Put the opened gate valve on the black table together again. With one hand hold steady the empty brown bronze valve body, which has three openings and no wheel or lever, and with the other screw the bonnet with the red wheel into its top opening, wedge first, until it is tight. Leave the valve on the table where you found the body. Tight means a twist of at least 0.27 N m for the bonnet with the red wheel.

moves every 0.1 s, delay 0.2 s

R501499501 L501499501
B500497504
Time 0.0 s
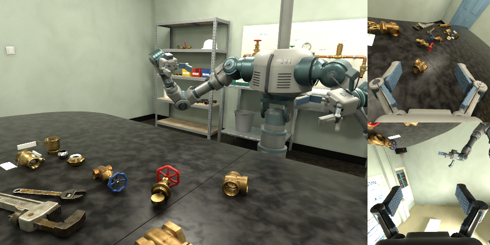C514 R497513517556527422583484553096e498558602 L589534425404524485477465591096e691576463

B499489515
L500498501 B498477529
R498499504 B498466542
B498457554
B498450563
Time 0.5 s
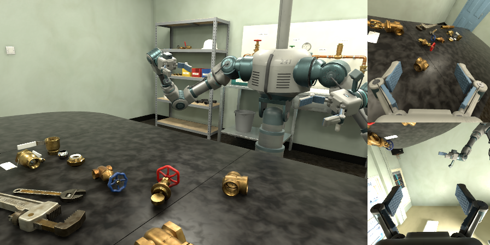C514 R495513513562528427578484560096e488558599 L595534429406524477469465589096e691576475

B498446568
B498444571
B498446571
B499448568
B499454561
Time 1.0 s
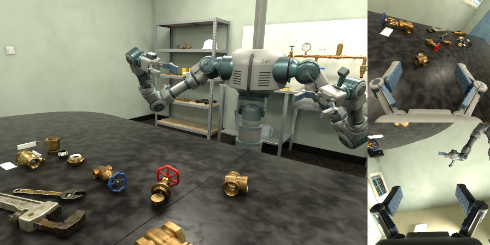C514 R483513504579527445560483578096e456558584 L601534448415525453447466578096e684576517

B498460552
B498469541
B499479527
B500491512
hold
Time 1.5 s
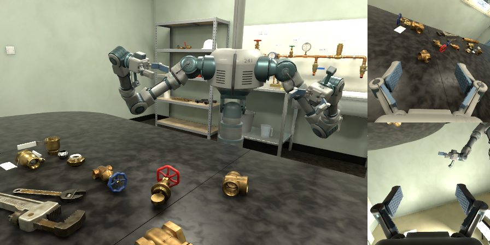C514 R478514495588527460545483588096e437558569 L603533461425525439434466567096e674576545

hold
hold
hold
hold
R497500501
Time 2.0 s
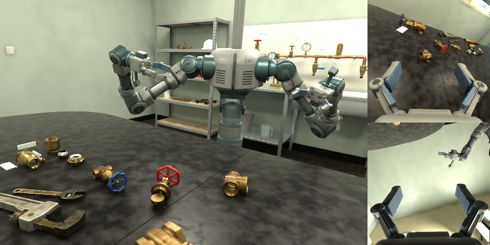C514 R480513494588528460545484588096e437558568 L606534461425524439434465567096e674576545

hold
hold
hold
R502500495502501501486 L500495495503499501500
R502502487505503503500 L497491487508497501500
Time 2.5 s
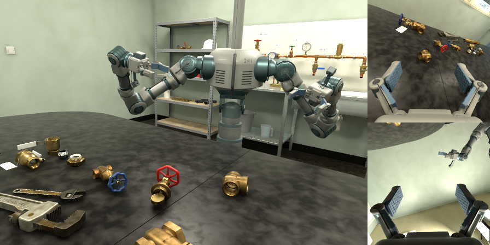C514 R478513494588527460545483588096e437558569 L604534461425525439434466567096e674576545

R503507476510507505500 L492486476515495502500
R504512466513510507500 L489482468520493503500
R505516462514510508500 L487483466521490502500
R505518463513511508500 L485486468521489502500e491469439
R505519465512512508500 L482489469522488502500e479474442
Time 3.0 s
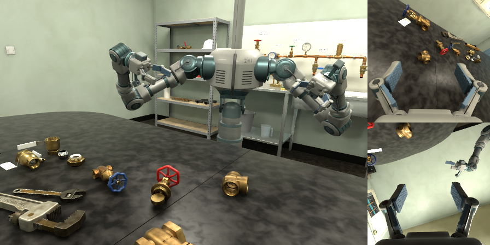C514 R480519479579544457557472577082e433549561 L599527447431540440429447546096e677563518

R505521466512512507500 L477493469523486502500e469476444
R505522466511511507500 L472498469524484501500e459477446
R506524467510511507500 L466504470525482500500
R506525468509512507500 L462510473525480499500
R506525469509512508500 L459516477523479497500
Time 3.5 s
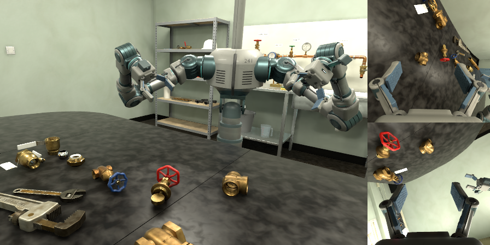C514 R482532460563563455575465556082e436544548 L585525429446565447424435498096e658549489

R506525470508512508500 L458522483522478496500e453478472
R506526470508513508500 L458527487520478495500e463471477
R507527470507513508500 L460531490518479494500e465472481
R507528470507513508500 L461534494517479493500e460477484
R507528471507514508500 L463537498515480492500e455484489
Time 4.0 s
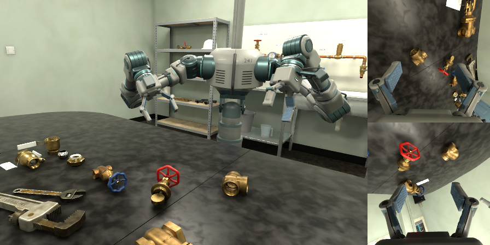C514 R485547442543578455590469532082e443543534 L562539420473588462431454444096e634536474

R506528472507514509500 L465539501513481491500e452488494
R506528473506514510500 L468540505512482490500e450490497
R507529473506515510500 L471542508512482489500e446495502
R507530473506517511500 L474543511511483489500
R506528474505518512500 L478541512510485489500
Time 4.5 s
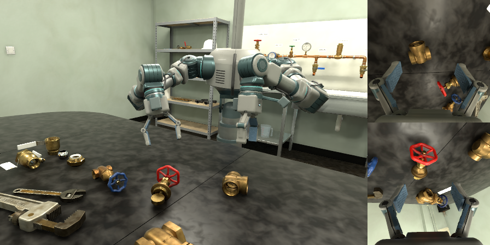C514 R487562427521588458598480507082e452542523 L545559419499598479450481416096e614530471

R505520482503514510500 L485530511507490491500
R504510491502509507500 L492516509503494495500
R502503497 L498506506
L500501504500500500500
R502498501
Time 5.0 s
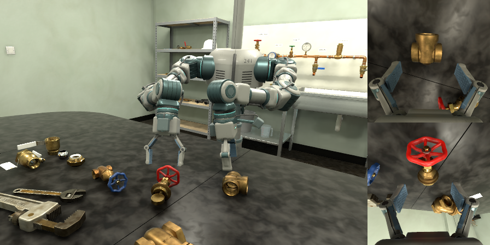C514 R488574417497593464598496482082e466540511 L537575424518598493468500405096e591529476

hold
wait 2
L502498502
R502497502 L503498503
L502498503
R501497502
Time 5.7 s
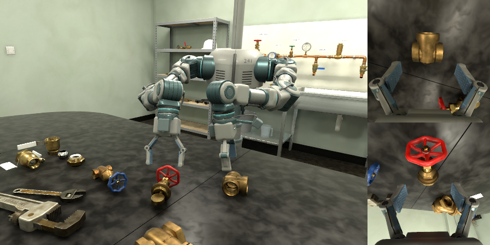C514 R488574417497593463598496482082e466540512 L537575424518598493467500405096e592530476

hold
hold
R501504500 L502504501
R500511498500501501500 L504512501
R499518497 L505521501500499500500
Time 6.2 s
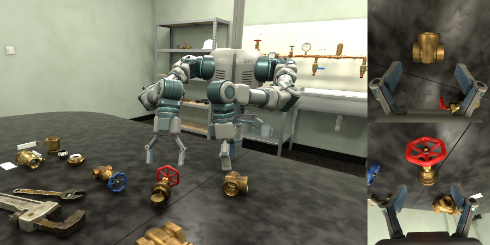C514 R488574417497593463598496482082e466540512 L537575424518598493467500406096e592530476

R499523497500501500500 L505525501
R499525495 L504523501
R500523493 L505517501500500500500
R500519493 L504511501
R501514495 L503506501
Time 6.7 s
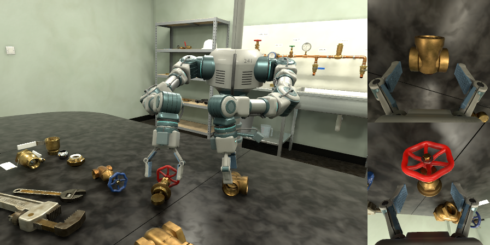C514 R487586414496593464598496480082e470543511 L539587424518598494468500405096e592535478

R500508497
R501504499
R501501500
hold
hold
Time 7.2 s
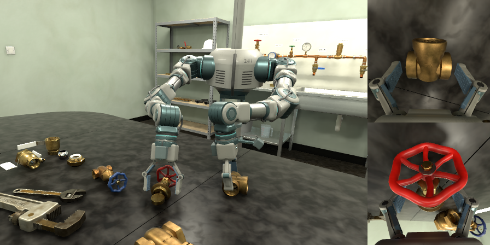C514 R487593411496593464598496480082e473544510 L539590424518598494468500405096e592536478

R501498502500500500460 L502499501500500500460
R501498502500500500460 L502499501500500500460
R501497501500500501460 L501498502500500500460
R501497501500500501460 L501498502500500500460
R501498501500500500490 L501498501500500500460
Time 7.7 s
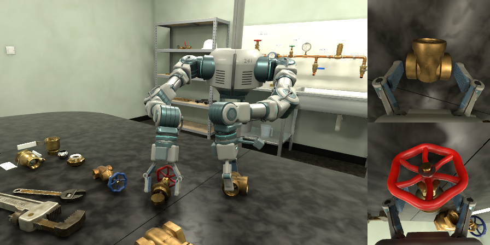C514 R487593411496593464598497480062e473544510 L539590424518598494468500405076e592536478

R501498501499500500490 L502498501500500500490
R501498501499500500490 L502498501500500500490
R501498501500500500500 L502498502500500500490
hold
hold
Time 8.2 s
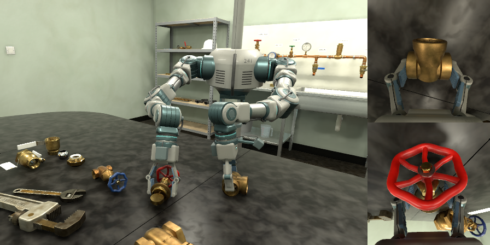C514 R487593411496593463598497480058e473544510 L539590424518598494468500405071e592536478

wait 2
R502489502 L501490501
R502478503500499500500 L499481501500502501500
R503460506496492503500e490494502 L497472502501513505500
R505446511493484507500 L496469503502525509500
R506441515492478511500 L495472502501530511500
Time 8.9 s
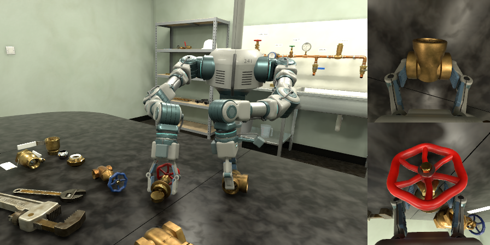C514 R487590411496593464598497481058e472543510 L539587423518598494467500406071e593535477

R506444516491475514500 L494476501501531511500
R506449516491473516500 L494480500499531511500
R506453517492473517500 L493481501497531512500
R507457517492473518500 L493483501496530512500
R507459517493473519500 L493483500494530512500
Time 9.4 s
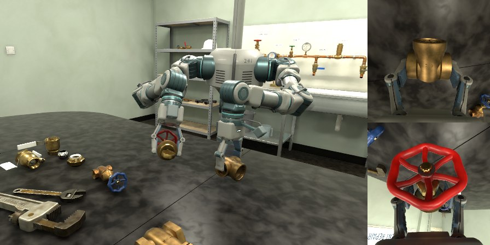C514 R490560419494584446594523525058e456536517 L535574423493599492420489441071e605533473

R506462516493474520500 L492484500492529513500
R506463516493475522500 L492484501491529513500
R506466516494476522500 L492485501489528513500e509508501
R506467515494476522500 L491485501488528513500
R506469515494477523500 L491485500486527514500
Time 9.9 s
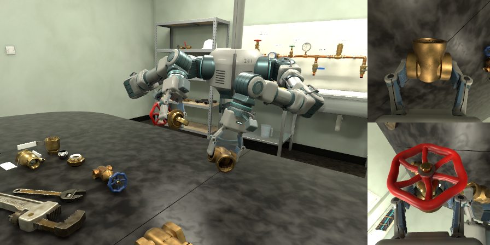C514 R493540428493574433557558558058e447526522 L529567423465593492407465496071e614535473

R506470515494478524500 L490485500484525515500
R506472515495478525500 L490486500483524515500
R506473515495479525500 L489486501482523515500
R506474515495480526500 L489485500480521516500
R506475515495480526500 L489486500479519517500
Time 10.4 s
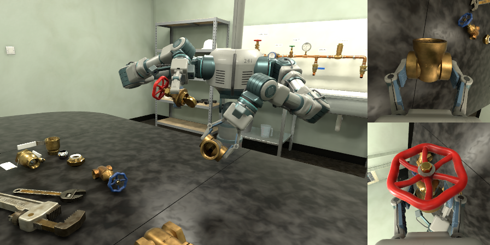C514 R496527435493565424503576565058e442518525 L524561423440579492427449546071e619540474

R506475514495481527500 L488485500478518518500
R506476514495482527500 L486485501478516518500
R506477515496483528500 L486485500477514519500
R505478515496483528500 L485486500476512521500
R506478515496484528500 L484485500476509523500
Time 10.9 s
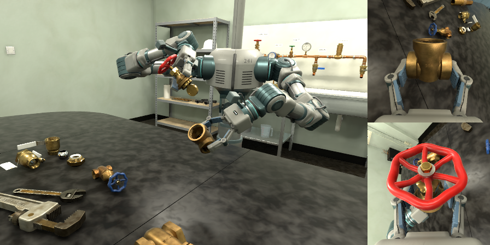C514 R499514443493553416438564546058e438507529 L515553422413548493471461587071e620550479

R506478515496485529500 L483485500477507523500
R506480515496485529500 L482485500479505524500
R506481514496485529500 L480484500480503526500
R506484510497486530500 L478484499482500528500
R505487504497488529500 L479484499486499527500
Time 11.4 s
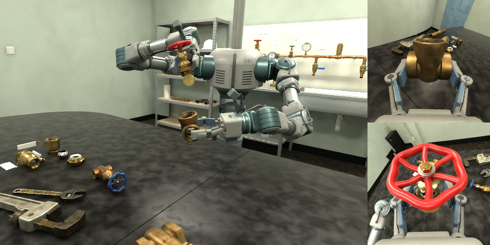C514 R501504450492543410404520518058e436498534 L505547422400502496496493600071e606561488

R504496490498491522500 L484488501491499519500
R502504477498495513500 L490491502495499510500
R501509469499497506500 L497494502498500505500
R501511466
R500512466 L502496502
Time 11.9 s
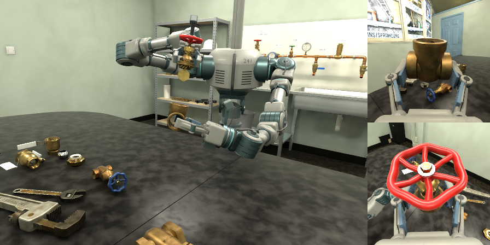C514 R502502446492537407402481501058e437495532 L496542421405467497494509599071e590559492

R500511467
R500509472
R500506479
R500503487
R500501494
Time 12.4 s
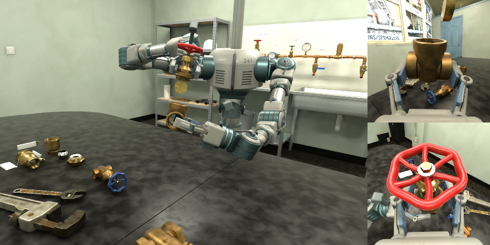C514 R501510426492537407402480500058e443500524 L496542421406466498494509599071e589559491

R501499499
hold
hold
hold
R502497501
L502496503
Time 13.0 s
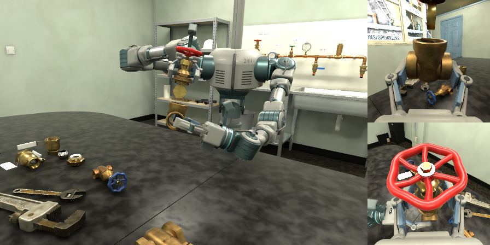C514 R500511423492537407402480500058e443501524 L496542421406466498495509599071e589559491

R502497502 L503495503
hold
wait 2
R502498502
R503500502499501500500
R504502502
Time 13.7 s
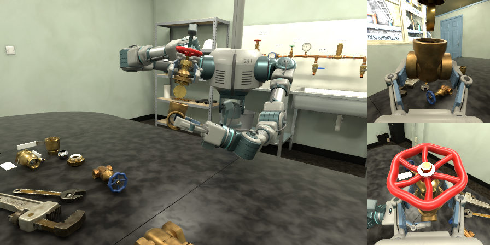C514 R500511423492537407402480500058e443501523 L496541421406466498495509599071e589559492

R503503502499501500500
R502502502499501500500
R501502502498500500500
R501502503497500500500
R501503503497500500500
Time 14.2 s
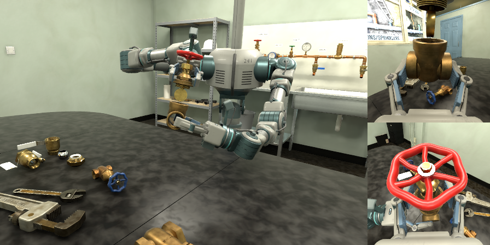C514 R501514423491535407402481502058e444503523 L496541421406466498495509599071e589559492

R501502502497499500500
R500502502497499500500
R500503503497500500500
R500503502498500500500
R500502502498499500500
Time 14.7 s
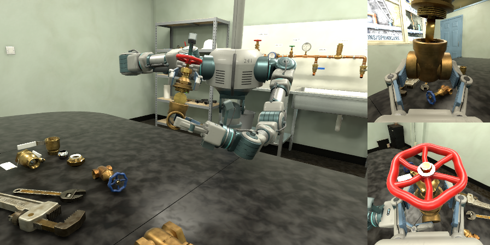C514 R501516423492531405402481502058e443506524 L496541421406466498495509599071e589559492

R500502502
R501502502
R501501501
R501500501
R501500502
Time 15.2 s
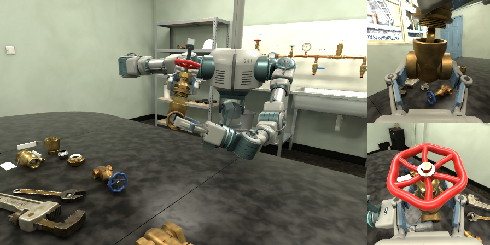C514 R500520423493528404402481502058e442509525 L496541421406466498495509599071e589559492

R501499502
R501499501
R501499501
R502499502
R502499503
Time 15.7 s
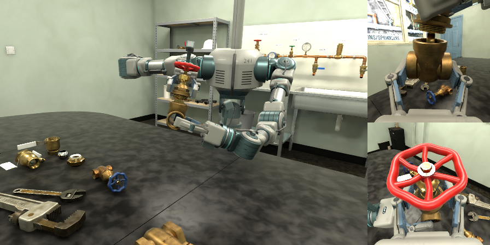C514 R499521423493528404402482502058e441510525 L496542421406466498494509599071e589559492

R501499504
R501497501 L502496502
hold
hold
L501497503
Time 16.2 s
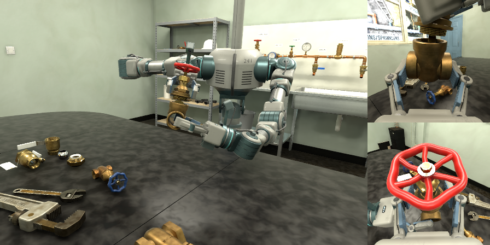C514 R499522423493529404402482502058e441510525 L496541421406466498494509599071e589559492

hold
hold
R501497502
hold
R501498503
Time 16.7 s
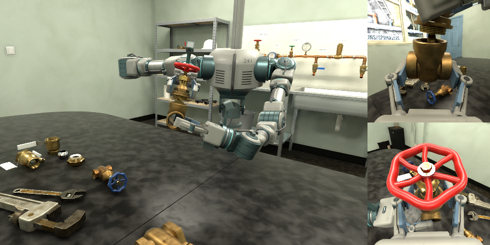C514 R499521423493529404402481502058e441510525 L496542421406466498494509599071e589559492

hold
hold
R501498501
R501499500502501501500
R502499500503501501500
hold
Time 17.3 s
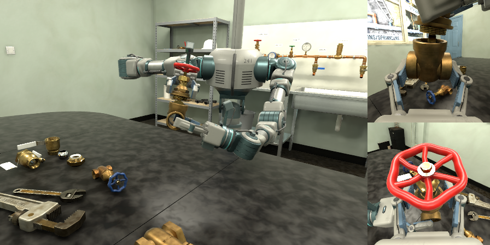C514 R499522424493528404402481502058e441510526 L496542421406466498495509599071e589559492

hold
hold
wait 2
R502496501500500500500
hold
hold
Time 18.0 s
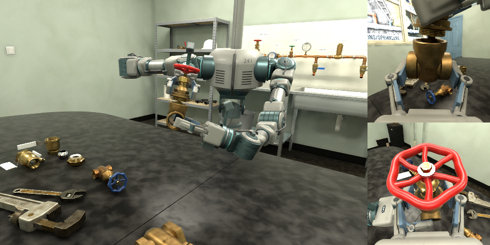C514 R499522423492531405402481502058e442509525 L496542421406466498495509599071e589559492

hold
R502498502501500500500
R502499501502501500500
R502499500504501500500
R502500500505501500500
R502500501
